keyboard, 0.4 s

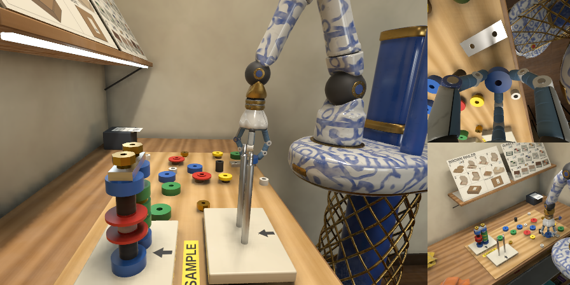R 126 234 765, -1 100 0, 73 0 -68, 42, tips 0 -30 146, 25 14 146, -25 14 146. Base. Camera 300, 1 25 97, 100 -4 0

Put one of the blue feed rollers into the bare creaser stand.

> a14 r52 s70 e9 x15
